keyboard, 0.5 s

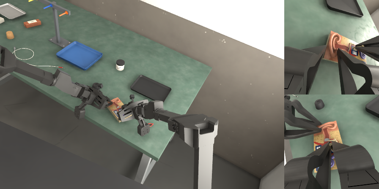R 43 816 692, -45 67 59, 79 0 61, 3. L -25 824 726, 66 67 35, 62 -20 -76, 25. Camera 849, 11 71 69, 99 -16 0

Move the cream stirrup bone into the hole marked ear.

R> f2 z15 L> f1 w2 z15
